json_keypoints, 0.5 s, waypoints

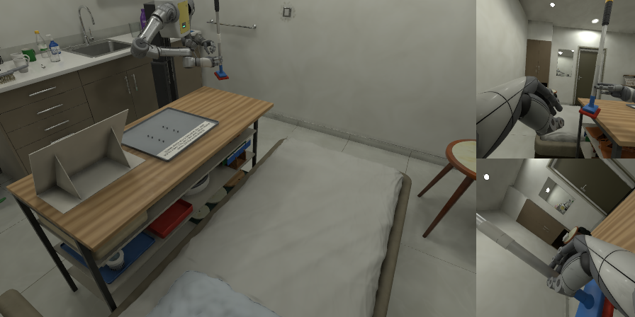R 477 -295 1029, 59 81 0, 81 -59 0, 15, tips 16 34 134, 26 65 135, 6 65 135, -11 46 60. L 320 -4 990, 30 -75 -59, -88 1 -47, 12, tips 16 -37 134, 25 -65 135, 7 -65 135, -11 -43 71. Base. Camera 1025 -2340 1630, -16 80 -58, 98 20 0
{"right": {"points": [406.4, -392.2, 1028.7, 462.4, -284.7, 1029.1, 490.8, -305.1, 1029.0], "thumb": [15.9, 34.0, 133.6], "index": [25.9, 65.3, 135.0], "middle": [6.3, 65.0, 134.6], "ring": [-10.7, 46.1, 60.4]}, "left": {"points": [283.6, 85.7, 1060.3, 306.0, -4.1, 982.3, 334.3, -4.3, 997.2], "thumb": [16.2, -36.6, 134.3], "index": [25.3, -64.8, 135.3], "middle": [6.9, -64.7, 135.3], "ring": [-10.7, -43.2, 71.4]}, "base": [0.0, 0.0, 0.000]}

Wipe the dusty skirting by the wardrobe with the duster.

{"right": {"points": [407.1, -392.8, 1028.4, 469.2, -289.6, 1028.8, 485.4, -301.3, 1028.8], "thumb": [17.9, 62.9, 122.7], "index": [23.7, 52.2, 130.1], "middle": [5.7, 51.7, 128.3], "ring": [-10.7, 45.3, 60.9]}, "left": {"points": [284.2, 85.1, 1060.0, 306.4, -4.8, 982.0, 334.9, -5.0, 997.0], "thumb": [16.0, -36.6, 134.1], "index": [25.3, -65.0, 135.4], "middle": [6.9, -64.9, 135.4], "ring": [-10.7, -43.1, 71.0]}, "base": [115.1, 22.0, 0.103]}
